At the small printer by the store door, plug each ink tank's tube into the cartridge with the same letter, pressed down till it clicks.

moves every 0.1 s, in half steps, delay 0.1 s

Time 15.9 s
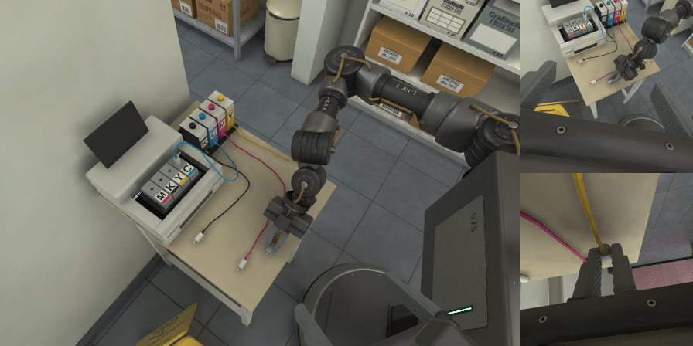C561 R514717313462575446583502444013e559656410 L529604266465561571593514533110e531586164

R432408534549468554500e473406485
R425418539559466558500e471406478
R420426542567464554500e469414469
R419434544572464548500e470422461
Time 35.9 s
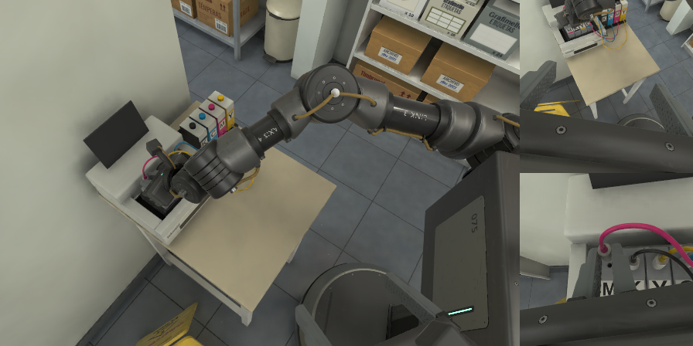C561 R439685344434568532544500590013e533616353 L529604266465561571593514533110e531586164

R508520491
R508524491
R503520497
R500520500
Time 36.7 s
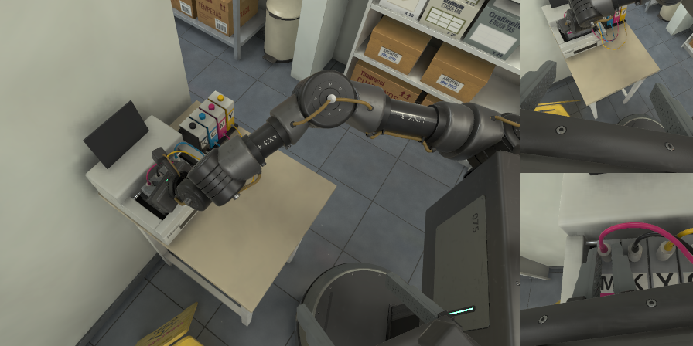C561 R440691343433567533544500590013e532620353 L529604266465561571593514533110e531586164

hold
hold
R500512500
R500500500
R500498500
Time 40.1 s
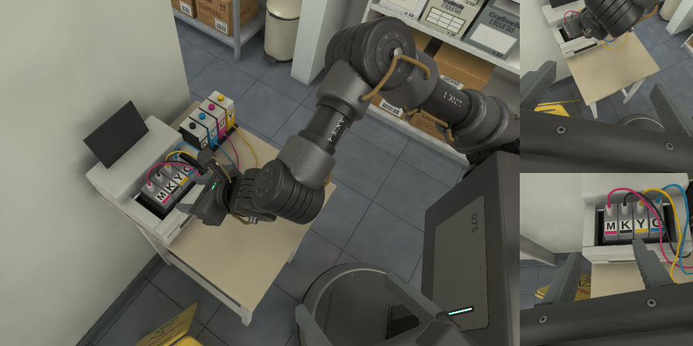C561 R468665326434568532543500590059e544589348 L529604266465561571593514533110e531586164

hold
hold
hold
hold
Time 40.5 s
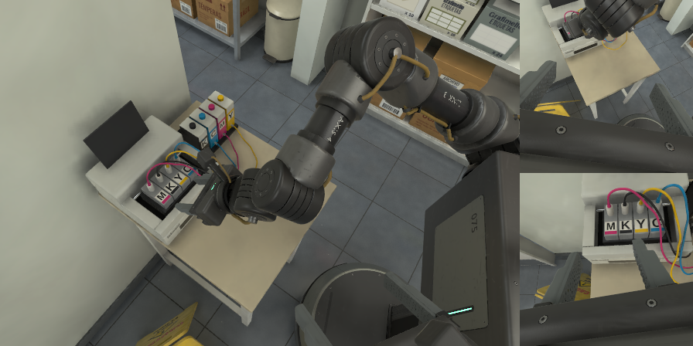C561 R468665326434568532543500590059e544589348 L529604266465561571593514533110e531586164

hold
hold
hold
hold
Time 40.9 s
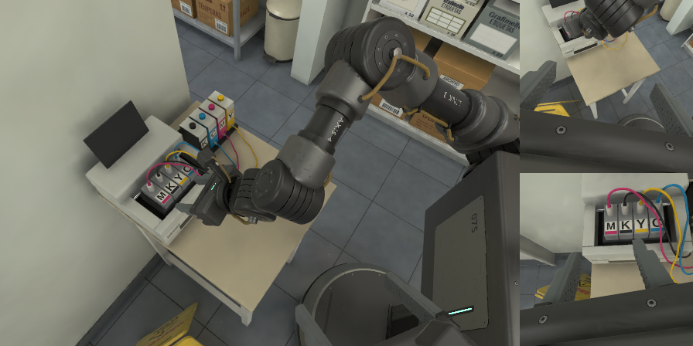C561 R468665326434568532543500590059e544589348 L529604266465561571593514533110e531586164

done
